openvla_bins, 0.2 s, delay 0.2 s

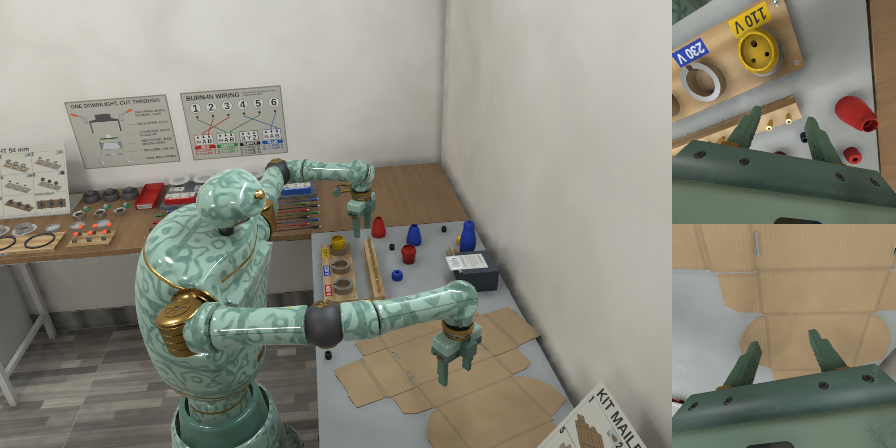R 273 340 1262, 6 87 49, 81 -33 48, 66. L 89 18 1875, 5 87 49, 53 -44 73, 60. Base. Camera 1045, -6 -87 -49

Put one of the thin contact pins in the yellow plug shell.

128 128 128 128 128 128 153 129 128 128 128 129 128 140 128 128 128
